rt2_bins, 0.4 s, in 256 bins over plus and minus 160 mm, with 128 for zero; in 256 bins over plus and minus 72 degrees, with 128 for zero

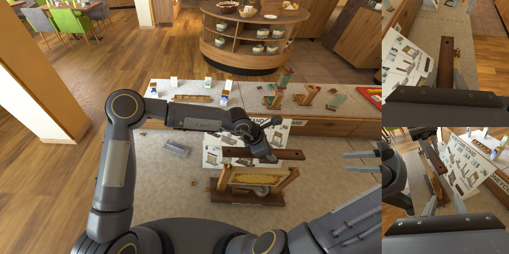R 346 -511 1114, 28 71 -65, 93 -36 0, 42. L 385 -274 1087, 0 -71 -71, -100 -1 1, 39. Base. Camera 52 3 1584, 66 4 -75, 6 -100 0

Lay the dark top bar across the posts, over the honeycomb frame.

0 128 128 128 128 128 128 158 100 126 122 130 127 128 187 128 128 128
